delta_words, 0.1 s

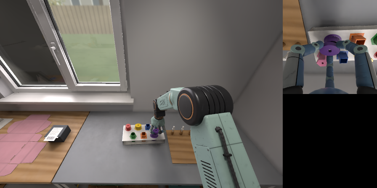R 108 673 476, -1 100 0, -88 -1 48, 36, tips 0 -26 146, 22 13 146, -23 13 146. Base. Camera 799, 0 58 81, 100 0 0

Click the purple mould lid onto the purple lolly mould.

R left 9 down 4 away 2 tipaway 0 close 15t500506498i491496496m510494496 B500500500
